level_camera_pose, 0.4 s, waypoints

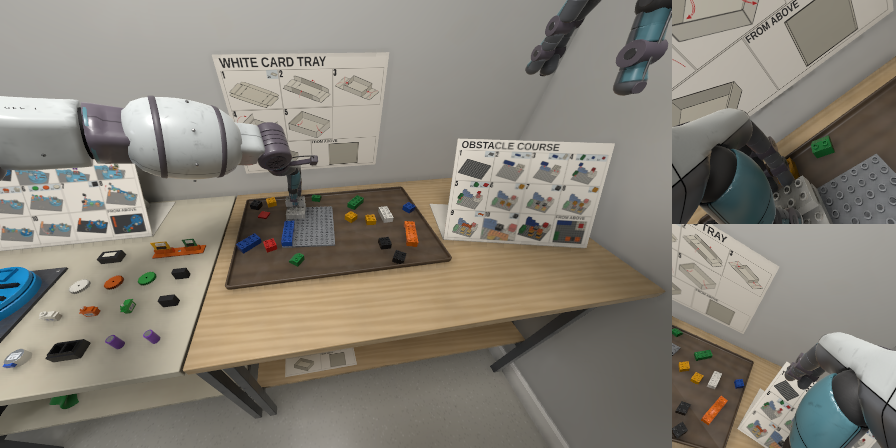R 310 38 346, 0 100 0, 3 0 100, 119, tips 21 -14 152, 30 130 154, 6 130 155. L -139 435 637, 0 100 0, 7 0 -100, 26, tips 22 -33 153, 30 -79 154, 6 -80 154. Base. Head 2 41. Camera 506, 0 66 75, 100 0 0
R577509336500600500503500600119t500500500i500500500m500500500 L465609409500600500507500400026t500500500i500500500m500500500 B500500500 E500500

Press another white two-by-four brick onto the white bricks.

R578510337 L465611410500600499509499400011t503473492i500517494m500508497
